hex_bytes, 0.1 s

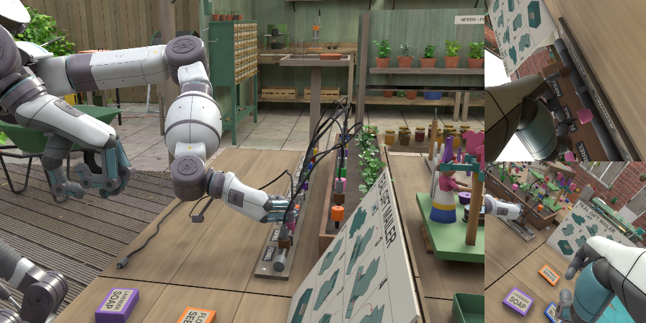R -237 263 700, 1 100 0, 100 -1 -5, 9, tips 24 37 133, 26 79 135, 8 54 93. L 113 415 1034, 89 21 40, -41 -1 91, 0, tips 23 -44 134, 27 -70 136, 9 -55 80. Base. Camera 499, 0 28 96, 100 1 0

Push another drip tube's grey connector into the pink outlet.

800800800800800800EB4800800800800800800800800800800800800800800800FFF7FA8208137F77E0819800800800800800800
